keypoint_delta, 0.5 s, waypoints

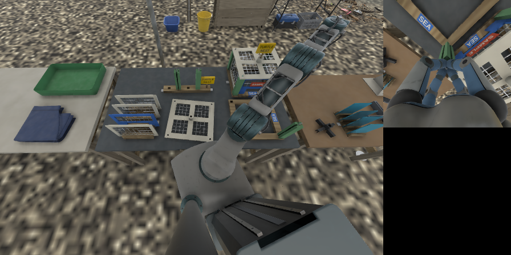R 577 554 595, 0 100 -1, -1 1 100, 3, tips 0 -12 157, 10 0 157, 0 10 157, -11 0 158. Base. Camera 1533, 0 90 44, 100 0 0

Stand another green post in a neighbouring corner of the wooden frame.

R500512500501500507501500498t500527481i461497469m499463470r540497467 B500500500
